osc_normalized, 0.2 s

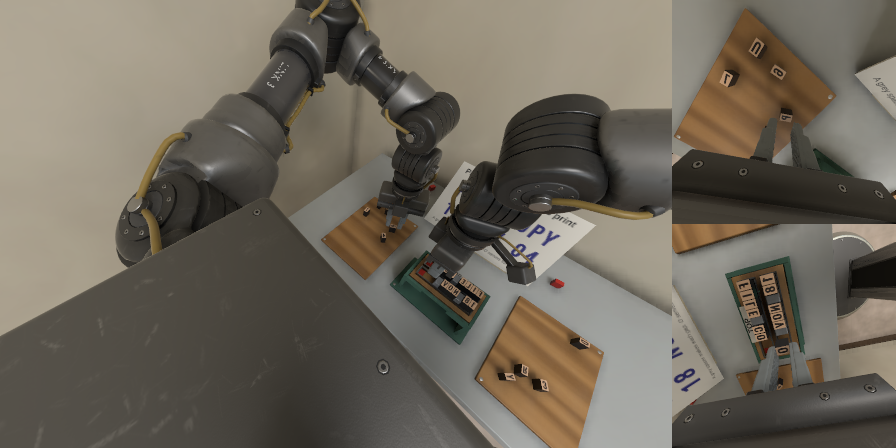R 382 75 136, 0 1 -100, -100 -8 0, 17. L 456 234 58, 0 -1 -100, 52 -86 0, 21. Base. Camera 98 57 550, 38 45 -81, 77 -64 0

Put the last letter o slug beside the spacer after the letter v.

[0.000, 0.011, -0.039, 0.000, 0.000, 0.000, 1.00, 0.005, -0.003, -0.021, 0.010, -0.008, 0.013, 0.53, 0.000, 0.000, 0.000]
